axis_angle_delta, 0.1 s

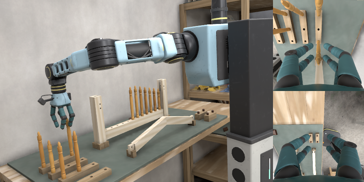R 372 -369 313, 0 0 -100, -97 -26 0, 43, tips 19 -30 131, 19 30 131, -19 30 131, -19 -30 131. L 372 594 183, 0 0 -100, 97 25 0, 25, tips 19 20 131, 19 -21 131, -19 -21 131, -19 20 131. Base. Camera -686 858 485, 84 -50 -18, -52 -85 -8

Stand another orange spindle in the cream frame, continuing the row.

right position: 0.0 0.0 0.0; rotation: 1.00 0.06 0.00 0.1; gripper: 4.4; thumb: 0.0 0.0 0.0; index: 0.0 0.1 0.0; middle: 0.0 0.1 0.0; ring: 0.0 -0.1 0.0
left position: 0.1 -0.1 0.0; rotation: 0.97 -0.23 0.00 0.1; gripper: 2.5; index: 0.0 0.0 0.0; middle: 0.0 0.0 0.0; ring: 0.0 0.0 0.0
base: 0.0 0.0 0.0
